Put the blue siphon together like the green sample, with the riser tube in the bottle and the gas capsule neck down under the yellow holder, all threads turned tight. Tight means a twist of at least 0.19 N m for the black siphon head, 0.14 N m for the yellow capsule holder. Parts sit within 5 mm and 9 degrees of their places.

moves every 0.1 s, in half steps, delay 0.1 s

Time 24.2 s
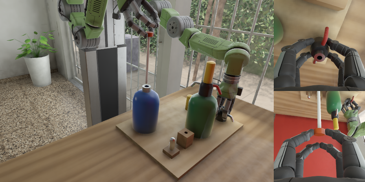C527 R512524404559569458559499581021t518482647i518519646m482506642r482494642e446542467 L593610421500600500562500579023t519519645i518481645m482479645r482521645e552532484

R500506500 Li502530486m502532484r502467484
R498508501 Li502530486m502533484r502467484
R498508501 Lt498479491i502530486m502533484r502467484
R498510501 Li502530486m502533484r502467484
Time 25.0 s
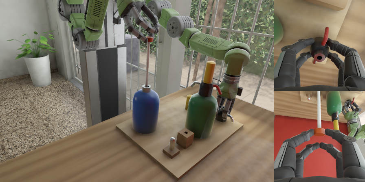C527 R513528404559569458559499581021t518482647i518519646m482506642r482494642e445545469 L593610421500600500562500579023t519520645i518481645m482479645r482521645e552532484

Li502529486m502533484r502467484
Li502529486m502533484r502467484
Li502529486m502533484r502468484
R498500501 Li502529486m502533484r502468484
R498506501 L499492503i502529486m502533484r502467484
R499516503 L499482503500498500500i502529486m502533484r502467484
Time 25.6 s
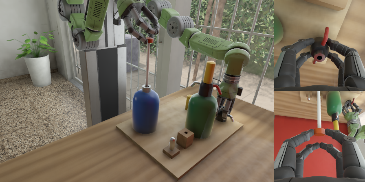C527 R513529404559569458559499581021t518482647i518519646m482506642r482494642e445545469 L593610421500600500562500579023t519520645i518481645m482479645r482521645e552532484

R497534503 L495462504500488500500i502529486m502533484r502467484
R497552503 L491442509500472500500i502529486m502533484r502467484
R497568503 L482422513500452500500i502529486m502533484r502468484
R497578503 L474404516500436500500i502529486m502532484r502468484
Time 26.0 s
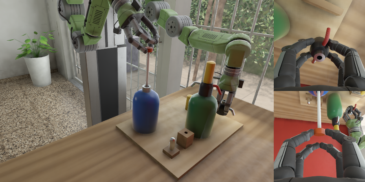C527 R513540404559569458559499581021t518482647i518519646m482506642r482494642e441550474 L592598422500600500544500590022t519519645i518481645m482479645r482520645e549531487

R497582503 L465396514501426502500i502529486m502532484r502468484
R496584502e466514540 L457394511503422501500i502529486m502532484r502468484
R498578501e470508536 L448398506503426501500i502529486m502532484r502468484
R499570503e476510529 L438402500503434501500i502529486m502532484r502468484
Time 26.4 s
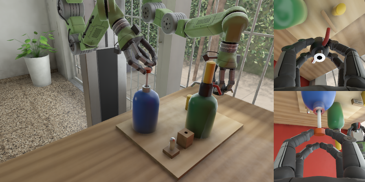C527 R513558404559569458559499581021t518482647i518519646m482506642r482494642e434554483 L583576424500600500490500599022t519519645i518481645m482479645r482520645e544527490

R499552503e485516516 L429410493503444501500i502529486m502532484r502468484
R498534501t500513495i500482493r500505497 L422414488500452500500i502529486m502532484r502468484e471454494
R498518501t500505498i500492498m500498499r500502499 L415422482500462500500i502529486m502532484r502468484
R497508503t500499500i500501500m500501500r500499500e502522495 L409430478502472499500i502529486m502532484r502468484e464434493
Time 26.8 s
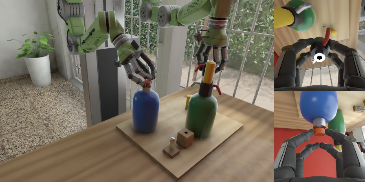C527 R513567404559568458559499581022t518482647i518520647m482506642r482494642e431555486 L566557421501600500454501589022t519519645i518481645m482479645r482520645e537519489

R494500507t500499500e503524497 L402442474503480501500i502529486m502532484r502468484e462442489
R489494509500502500500t500499500i500502500m500502500r500498500e495508504 L399450472500486500500i502529486m502532484r502468484e463460482
R478498519498506501500t500498500i500502500m500502500r500498500e480496523 L397462468500490500500i502529486m502532484r502468484e462468480
R465508534498510501500t500496500i500504500m500505501r500495501e462494542 L395478467500494500500i502529486m502532484r502468484e460478476
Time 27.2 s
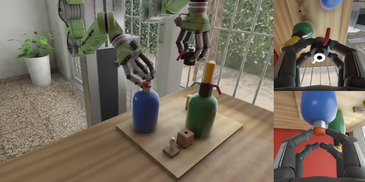C527 R510567406558568456560500580026t518480647i518522647m482508642r482492642e430558488 L544547415501600501444500583022t519519645i518481645m482479645r482520645e529508486

R457524544496514500500t500490500i500509500m500516503r500484503 L393494468500496500500i502529486m502532484r502468484
R455546550495518498500t500486500i500514500m500523504r500477504 L396510471498494501500i502529486m502532484r502468484
R462572546493518494500t500483500i500517500m500526503r500474503 L404528474498490501500i502529486m502532484r502468484
R475590536492514493500t500483500i500518500m500524502r500475502 L416546479499486503500i502529486m502532484r502468484
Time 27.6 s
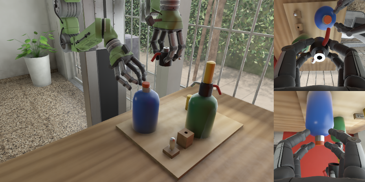C527 R501577416553566447570501572053t518466647i518535647m482528646r482472646e414554501 L521549408502600501439501580022t519519645i518481645m482479645r482520645e520510480

R495592518493510490500t500482499i500519499m500522500r500478500 L439550486499486503500i502529486m502532484r502468484
R513584499493508490500t500482500i500519500m500521500r500479500 L461546492497486503500i502529486m502532484r502468484
R527568481495506494500t500481500i500519500m500520500r500480500 L479534497i502529486m502532484r502468484
R536550468497504497500t500489501i500506500m500505500r500495500 L495520503498496501500i502529486m502532484r502468484
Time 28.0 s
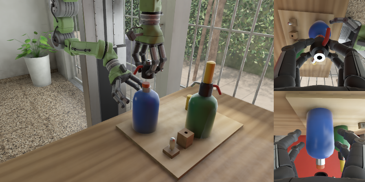C527 R502595415553560440574500567098t518443647i518557647m482554647r482446647e409554501 L511559405500600500432500574022t519519645i518481645m482479645r482520645e516519478

R537532465499502498500t500505499i500496499m500498499r500502499 L500506504i502529487m502532484r502468484
R531518468499500498500i500491499 Li503529486m502532483r502468483
R522508477m500497500r500503500 Li503529486m502532483r502468483
R515504484t500502500i500498500m500496501r500504501 Li503529487m502532484r502468484
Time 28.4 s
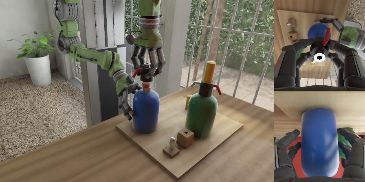C527 R509601408554559439575500566089t518448646i518553646m482556646r482444646e417558496 L511560405500600500432500573022t519519645i518481645m482480645r482520645e515520479

R509502491t500497500i500498500 Li503529486m503532484r503468484
Rt500506501i500485500m500483501r500517501 Li503529486m503532484r503468484
Rt500516500i500472498m500470499r500529499 Li503529486m503532484r503468484
Rt500520500i500468497m500465498r500535498 Li503528487m503532484r503468484
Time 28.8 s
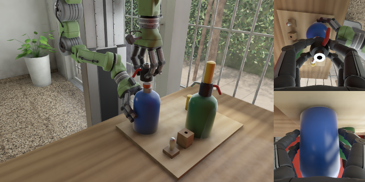C527 R510601407554559440575500566086t518448647i518550646m482554646r482444646e418559495 L511560405500600500432500573022t519519645i518481645m482480645r482520645e515520479

Rt500517500i500473498m500470499r500532499 Li503528487m503532484r503468484
Rt500514500i500478499m500475499r500528499 Li503529487m503532484r503468484
Rt500511500i500482500m500479500r500525500 Li503529486m503532484r503468483
Rt500509500i500485500m500482500r500521500 Li503529486m503532484r503468483
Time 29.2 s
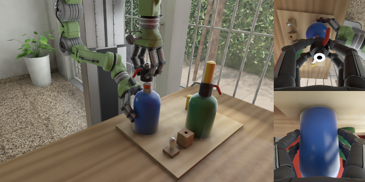C527 R510601407554559440575500566086t518448647i518550647m482554647r482444646e418559495 L511560405500600500432500573022t519519645i518481645m482480645r482520645e515520479

Rt500507500i500488500m500485500r500518500 Li503529486m503532484r503468484
Rt500506500i500489500m500486500r500517501 Li503528486m503532484r503468484
Rt500505500i500490500m500488500r500516501 L502500504i503528487m503532484r503468484
Ri500491500r500515501 Li503528486m503532484r503468483
Rm500489501 Li503529486m503532484r503468483
Li503529486m503532484r503468483
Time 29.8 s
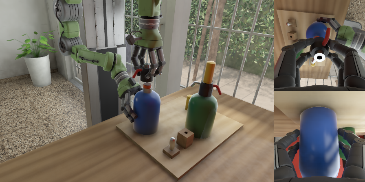C527 R510601407554559440575500566087t518447647i518550647m482554647r482443646e418559495 L511560405500600500432500573022t519519645i518481645m482480645r482520645e515520479

Rm500488501 Li503529487m503532484r503468484
Li503528487m503532484r503468484
Rt500506500i500489500m500486500r500517500 L502498504i503528486m503532484r503468483
L503500501i503529486m503532484r503468483
L505502497i503529486m503532484r503468483
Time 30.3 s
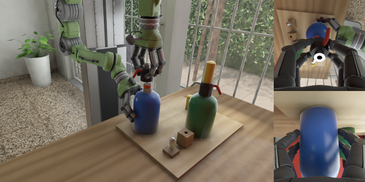C527 R510601407554559440575500566087t518447647i518550647m482554647r482443646e418559495 L511560405500600500432500573022t519519645i518481645m482480645r482520645e516520479

Rr500517501 L506506495i503528487m503532484r503468484
L505510496i503528486m503532484r503468483
Ri500490500m500488500r500516501 L502516499i503529486m503532484r503468483
L503520503500498500500i503529486m503532484r503468483
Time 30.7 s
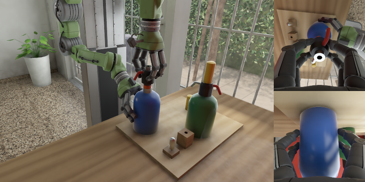C527 R510601407554559440575500566087t518447647i518550647m482554647r482443646e418559495 L512562404500600500432500573022t519519645i518481645m482480645r482520645e516522478

Rt500505500i500491500r500515501 L502518504i503528486m503532484r503468483
L500518504i503528486m503532484r503468483
Rm500489500 L499516503i503528486m503532484r503468483
Rt500505501i500492500m500489501 L501512502t498480491i503528487m503532484r503468484
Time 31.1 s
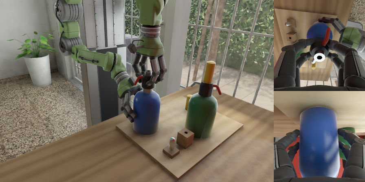C527 R510601407554559440575500566087t518447646i518550646m482554646r482443646e418559495 L512567404500600500431500572022t519519645i518481645m482480645r482520645e516525478

L501506502i503528487m503532484r503468484
Rt500504501r500514501 Li503528487m503532484r503468484
Rt500505500i500490500m500487500r500516501 L502502504i503528486m503532483r503468483
Rt500507500i500488500m500485500r500519501 Li503528486m503532483r503468483
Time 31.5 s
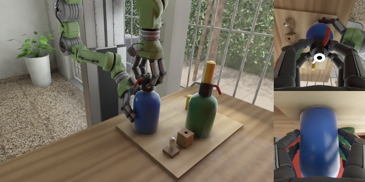C527 R510601407554559440575500566087t518447647i518550646m482555647r482443646e418559495 L512568404500600500431500572022t519519645i518481645m482480645r482520645e516525478

Ri500487500m500484500 L503500501500498500500i503528487m503532484r503468484
Rm500485501r500518501 Li503528487m503532484r503468484
Ri500488501r500517501 Li503528487m503532484r503468483
Rt500506501i500489501m500486501 L501502502500516500500i503528487m503532484r503468483
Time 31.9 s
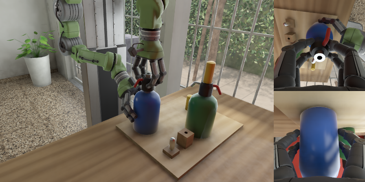C527 R510601407554559440575500566087t518447647i518550646m482554646r482444646e418559495 L512568404500600500431500572022t519519645i518481645m482480645r482520645e516525478

Ri500489500 L501502502500554500500i503528487m503532484r503468483
Rt500506500i500488500m500485500e500498500 L501502502500586500500i503528487m503532484r503468483e500482504
Rt500507500i500486500m500483500r500520501 L501502502499602498500i503528487m503532484r503468484
Rt500508500 L501502502499608498500i503528487m503532484r503468484
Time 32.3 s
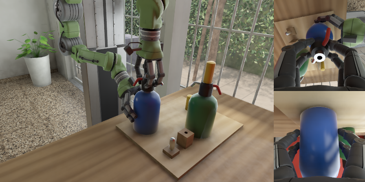C527 R510601407554559440575500566087t518447647i518550647m482554647r482444646e418559495 L512568404500600500470500595022t519519645i518481645m482480645r482521645e516522479

Rt500507500m500484500r500519501 L501502502500610500500i504528487m503532484r503468484
Ri500487500 L503502501500612500500i504528487m503532484r503468483
Re498500501 L503502501500612500500i504528487m503532484r503468483e500476504
L503502501500610500500i504528487m503532484r503468484
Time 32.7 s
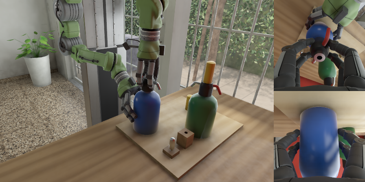C527 R510601407554559440575500566087t519447647i518550647m482554647r482444646e418559495 L512569404500600500551500586022t519519645i518481645m482480645r482520645e516518480

Ri500488500m500485501r500518501 L503502501500610500500i504528487m503532484r503468484
L503502501499610498500i504528487m503532484r503468484
L503502501499610498500i504528487m504532484r503468484
L501502502500610500500i504528487m504532484r504468484
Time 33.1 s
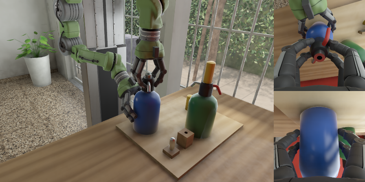C527 R510601407554559440575500566087t519447647i518550647m482554647r482444646e418559495 L512569404500600500598500521022t519519645i518481645m482480645r482520645e516515480

L500502500500610500500i504528487m504532484r504468484
L502502499500610500500i504528487m504532484r504468484e500500500
L501502502500612500500i504528487m504532484r504468484
Re500502500 L500502500500610500500i504528487m504532484r504468484e500506500
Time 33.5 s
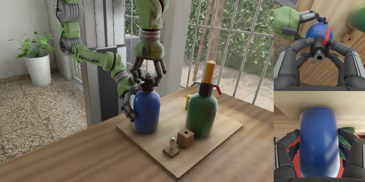C527 R510601407554559440575499566087t519447647i518550647m482554647r482443646e418560495 L512569404500600500581500441022t519519645i518481645m482480645r482520645e516513480

L500502500500610500500i504528487m504532484r504468484
Re500498500 L500502500500610500500i504528487m504532484r504468484e500502500
L500502500500610500500i504528487m504532484r504468484e500504500
L500502500500610500500i504528487m504532484r504468484
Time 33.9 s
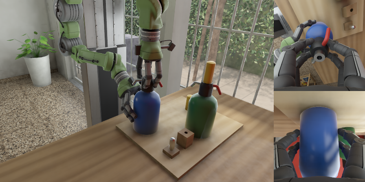C527 R510601407554559440575499566087t519447647i518550647m482554647r482443646e418559495 L512569404500600500511500401022t519519645i518481645m482479645r482520645e516513480

Re500498500 L500502500500610500500i504528487m504532484r504468484e500506500
L501502502500610500500i504528487m504532484r504468484
Re500498500 L499502503500610500500i504528487m504532484r504468484e501504502
L500502500500610500500i504528487m504532484r504468484
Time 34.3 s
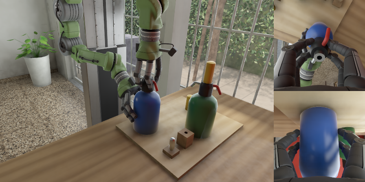C527 R510601407554559440575499566087t519447647i518550647m482554647r482443646e418559495 L512569404500600500434500425022t519519645i518481645m482479645r482520645e516514480

Re500498500 L500502500500610500500i504528487m504532484r504468484e500502500
L499502503500610500500i504528487m504532484r504468484
L499502503500610500500i504528487m504532484r504468484e500500500
L500502500500608500500i504528487m504532484r504468484
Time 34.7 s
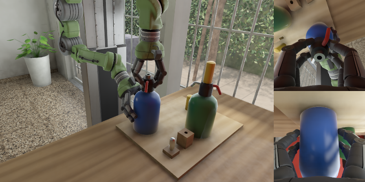C527 R510601407554559440575500566087t519447647i518550647m482554647r482444646e418559495 L512569404500600500400500499022t519519645i518481645m482480645r482520645e516513481

Re500500500 L501502502500602500500i504528487m504532484r504468484e501500497
L499502503500584500500i504528487m504532484r504468484
Ri500487500m500484500r500519501 L501500502500544500500i504528487m504532484r504468484
L501500502i504528487m504532484r504468484
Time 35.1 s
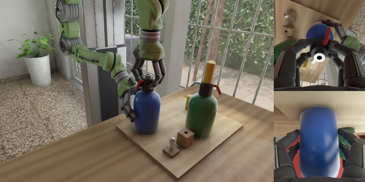C527 R510601407554559440575500566087t519447647i518550647m482554647r482444646e418559495 L512569404500600500422500562022t519519645i518481645m482480645r482520645e516512481

Li504528487m504532484r504468484
Li504528487m504532484r504468484
Lt499488496i503518494m503521492r503479492
Lt500498499i500503499m500504499r500496499
L502496504t500501500i500499500m500499500r500501500
L501490502t500501500i500499500m500499500r500501500
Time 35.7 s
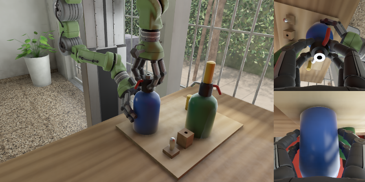C527 R510601407554559440575500566087t519447647i518550647m482554647r482443646e418559495 L512569404500600500422500563024t519520646i518480645m482479645r482522645e516512481

L501478502t499502500i500499500m500499500r500501500
L501460502500494500500t499502500i500498500m500498500r500502500
L500454504500478500500t499508500i500492500m500493500r500507500
L500462504500452500500t500510500i500489500m500490500r500510500
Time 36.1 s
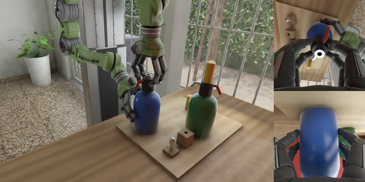C527 R510601407554559440575500566087t519447647i518550647m482554647r482443646e418559495 L512563403500600500420500560030t519523646i518478646m482476646r482524646e516509480

L500478504500430500500t500508501i500491501m500493501r500507501
L501490502500412500500
L501498502500400500500
L501500502500398500500
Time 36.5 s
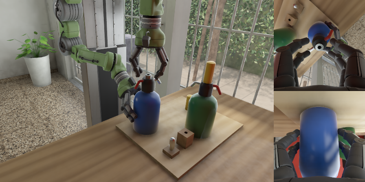C527 R510601407554559440575500566087t519447647i518550647m482554647r482443646e418559495 L512559404500600500400500506048t519532647i518468646m482468646r482532646e516511480

L499500503500398500500
L501500502500396500500
L502500504500396500500
L500498504500398500500
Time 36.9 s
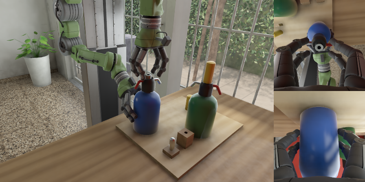C527 R510601407554559440575500566087t519447647i518550647m482554647r482443646e418559495 L512560404500600500426500433049t519532647i518468646m482468647r482532647e516516478

L499498503500398500500
L501498502500396500500
L501498502500396500500
L499500503500398500500e498504496
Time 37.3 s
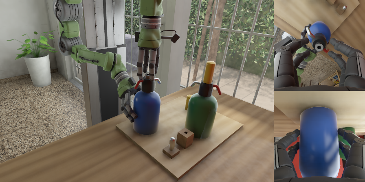C527 R510601407554559440575500566087t519447647i518550647m482554647r482443646e418559495 L512559404500600500495500400049t519532647i518468646m482468647r482532647e516520477

L499500503500398500500e499496498
L500498504500396500500e499496498
Ri500488500m500485500 L502500504500396500500e499500498
L501500502500398500500e499500498
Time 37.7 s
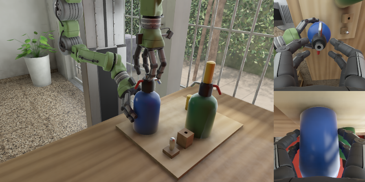C527 R510601407554559440575500566087t519447647i518550647m482554647r482443646e418558495 L512560404500600500568500426049t519532647i518468646m482468647r482532647e516519477

L501498502500398500500e499498498
L499498503500396500500e499498498
L500498504500396500500e500502500
L500498504500396500500e500502500
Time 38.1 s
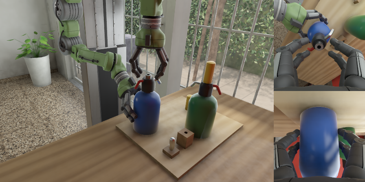C527 R510601407554559440575500566087t519447647i518550647m482554647r482444646e418558495 L512560404500600501600500496049t519532647i518468646m482468647r482532647e516519477

L501498502500396500500e500500500
L501498502500396500500e500498500
L501500502500398500500e501500502
L501500502498398501500e500502500
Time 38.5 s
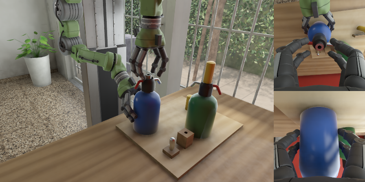C527 R510601407554559440575500566087t519447647i518550647m482554647r482444646e418558495 L512560404500600501573500568049t519532647i518468646m482468647r482532647e516519477

L502498504500396500500e501502502
L502498504500396500500e500500500
L499498503499396498500e500500500
L499498503499396498500
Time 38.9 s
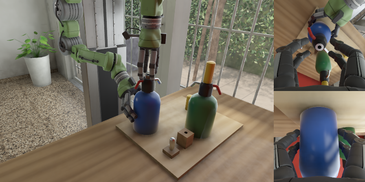C527 R510601407554559440575500566087t519447647i518550647m482554647r482444646e418558495 L512560404500600500503500600049t519532647i518468646m482468647r482532647e516519477

L499500503500400500500
L501508502498410501500
L502518504498430501500
L502532504500458500500
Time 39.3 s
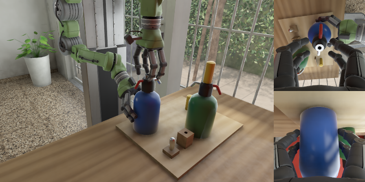C527 R510601407554559440575500566087t519447647i518550647m482554647r482444646e418558495 L512561404500600500437500577049t519532647i518468646m482468647r482532647e516525476

L501538502500480500500t500495500i500504500m500504500r500496500
L499530503t500489500i500510500m500510500r500490500
L500518504t500487500i500512500m500512500r500488500e500510504
L500508504t500494500i500511500m500511500r500489500e499502503
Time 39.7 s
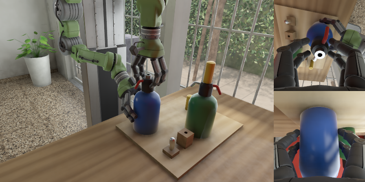C527 R510601407554559440575500566087t519447647i518550647m482554647r482444646e418558495 L512568404500600500426500567036t519525647i518473647m482473647r482527647e516529477

Lt500499500i500505500m500505500r500495500e500500500
Lt500495499i500503499m500505499r500496499
L501502502t500485495i500517494m500518493r500482493
Lt500477490i500528487m500530486r500470486
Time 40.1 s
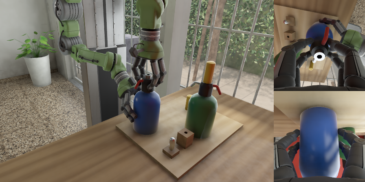C527 R510601407554559440575500566087t519447647i518550647m482554647r482444646e418558495 L512569404500600500426500568028t519522647i518478647m482477647r482523647e516529477

Lt500476490i500530486m500532485r500468485
L501500502500516500500t499479491i500528487m500530486r500471487
L501498502500558500500
L501498502500592500500m500529487r500471487
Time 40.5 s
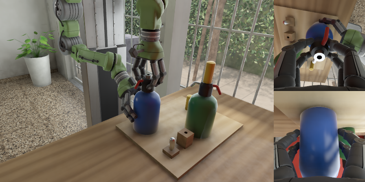C527 R510601407554559440575500566087t519447647i518550647m482554647r482444646e418558495 L512569404500600501434500575023t519519646i518480646m482479646r482521646e516528477

L501498502500606500500
Re500502500 L501498502500610500500e501478506
L501498502498610501500
L503498501498608501500
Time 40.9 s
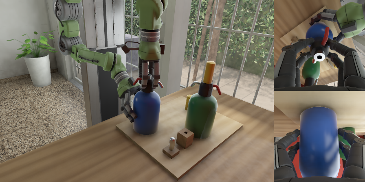C527 R510601407554559440575500566087t519447647i518550647m482554647r482444646e418558495 L512569404500600500509500600023t519519646i518480646m482479646r482521646e516525478

L503498501500610500500
L501500502500608500500
L501500502500608500500
Re500502500 L501498502500610500500e500476504
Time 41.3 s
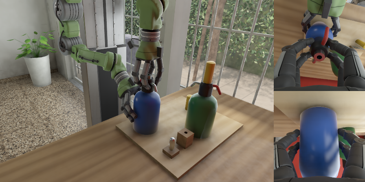C527 R510601407554559440575500566087t519447647i518550647m482554647r482444646e418558495 L512569404500600500579500561023t519519646i518480646m482479646r482521646e516521479

L503498501500610500500
L501498502500610500500
L500500500500608500500
L500500500500608500500
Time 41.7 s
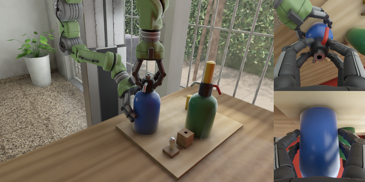C527 R510601407554559440575500566087t519447647i518550647m482554647r482444646e418559495 L512569404500600501598500481023t519519646i518480646m482479646r482520646e516517480

L501498502500608500500
L501500502500610500500
L501500502498610501500
L499498503500608500500e501494502
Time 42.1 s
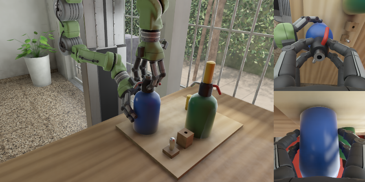C527 R510601407554559440575499566087t519447647i518550647m482554647r482444646e418559495 L512569404500600500552500415023t519519646i518480646m482479646r482520646e516513480

L501498502500608500500
Re502500499 L500498500500610500500e500504500
L500498500500610500500
L499500503500610500500e500502500
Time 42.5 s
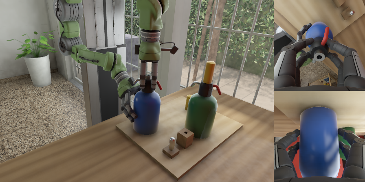C527 R510601407554559440575500566087t519447647i518550647m482554647r482444646e418559495 L512569404500600500472501404023t519519646i518480646m482479646r482520646e516513480

L499500503500608500500
Re500500500 L501498502500608500500e500504500
L500498500500610500500e500506500
L501500502500610500500
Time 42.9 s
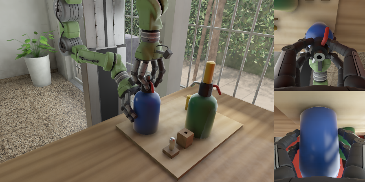C527 R510601407554559440575500566087t519447647i518550647m482554647r482444646e418559495 L512569404500600500410500455023t519519646i518480646m482479646r482520646e516514480

Re500498500 L501500502500610500500e500500500
L501498502500608500500t499481492i501527487m501529487r501472487
L501498502500608500500
Re500498500 L501500502500592500500e500498500
